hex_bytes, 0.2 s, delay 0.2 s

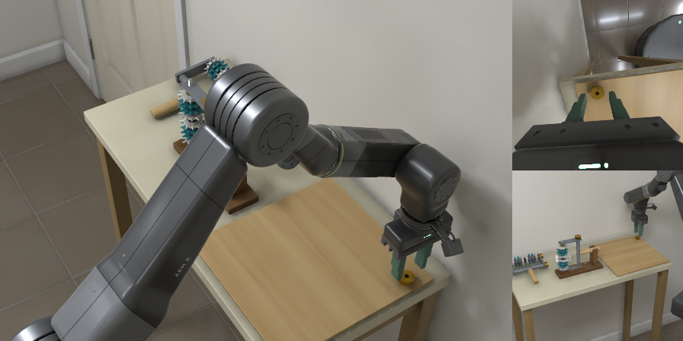R 268 1050 839, 0 100 0, -87 0 -49, 42. Camera 1102, 0 70 72, 100 0 0

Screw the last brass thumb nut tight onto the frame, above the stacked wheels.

7F88068028008008009EC
